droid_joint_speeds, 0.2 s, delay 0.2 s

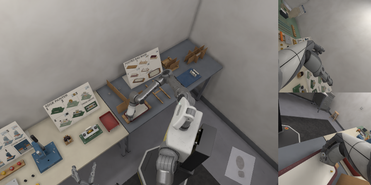R joints 41 57 -67 118 79 -49 -35, 475 -154 46, -1 -2 -100, -7 100 -2, 14, tips 16 35 134, 25 66 135, 7 64 136, -11 45 61. L joints -21 56 29 134 64 -17 103, 507 452 488, 56 -81 17, -82 -57 2, 104, tips 9 10 133, 25 -112 135, 7 -113 135, -11 -113 131. Torso joints 806. Base. Camera 146 596 1735, 19 -51 -84, -91 -41 4

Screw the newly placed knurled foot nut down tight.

[-0.93, -0.71, 0.58, 0.20, -2.13, -1.09, 2.29, 1.00, 0.000, 0.000, 0.000, 0.000, 0.000, 0.000, 0.000, 0.000, 0.000, 0.000, 0.000, 0.000, 0.00, 0.00, 0.00, -0.01, 0.01, 0.01, -0.01, 0.00, 0.000, 0.000, 0.000, 0.000, 0.000, 0.000, 0.000, 0.000, 0.000, 0.000, 0.000, 0.000, 0.001, 0.000, 0.000, 0.00]
